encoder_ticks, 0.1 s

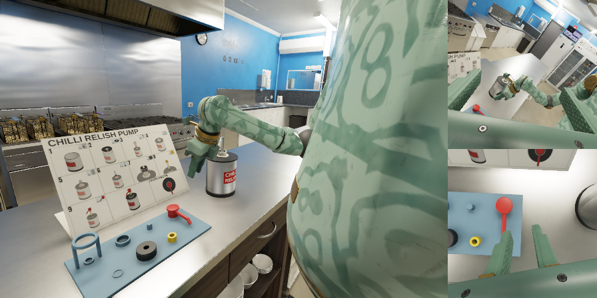R joints 8 21 -14 113 49 -119 -114, 420 -282 170, 35 -14 -93, -15 -98 9, 28. L joints 57 43 -35 89 -67 82 -62, 478 140 556, -2 -100 -7, -94 -1 34, 110. Torso joints 582. Base. Camera 165 282 422, 27 -92 -28, -96 -29 3
2133,2285,1888,3333,2602,697,750,28,2699,2543,1644,3059,1287,2977,1339,110,582,0,0,2048

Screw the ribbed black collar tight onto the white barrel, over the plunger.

2195,2228,1825,3240,2619,675,722,28,2699,2543,1644,3058,1288,2978,1338,110,583,0,0,2048
